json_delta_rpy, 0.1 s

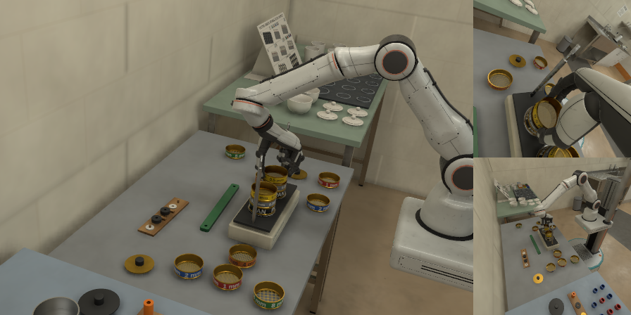R 586 -53 892, -1 0 -100, -68 -74 1, 73, tips 23 20 177, 33 114 178, 9 114 178, -14 61 79, -31 60 72. Base. Camera 223 1408 1688, 29 -84 -45, -93 -37 9

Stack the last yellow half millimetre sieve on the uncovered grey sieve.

{"arm": {"position": {"x": -0.2, "y": 0.5, "z": -2.2}, "grip": 0.43}}
